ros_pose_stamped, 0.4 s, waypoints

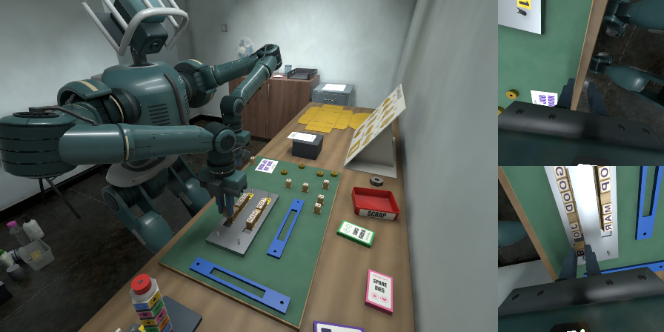R 414 -166 88, 0 0 -100, 100 1 0, 16. L 296 90 78, 0 0 -100, -100 0 0, 26. Base. Camera 697 -571 511, -40 77 -51, 89 45 -2
right_pose: {position: {x: 0.4137, y: -0.1655, z: 0.0885}, orientation: {x: 0.703, y: 0.711, z: 0.001, w: 0.002}}
right_gripper: {position: 0.0157}
left_pose: {position: {x: 0.2959, y: 0.0899, z: 0.0782}, orientation: {x: 0.708, y: -0.707, z: 0.000, w: 0.002}}
left_gripper: {position: 0.0257}
base: {forward: 0.0000, left: 0.0000, turn_left: 0.000}

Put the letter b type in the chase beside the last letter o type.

right_pose: {position: {x: 0.4121, y: -0.1642, z: 0.0669}, orientation: {x: 0.703, y: 0.711, z: 0.020, w: 0.023}}
right_gripper: {position: 0.0000}
base: {forward: 0.0001, left: 0.0000, turn_left: 0.000}
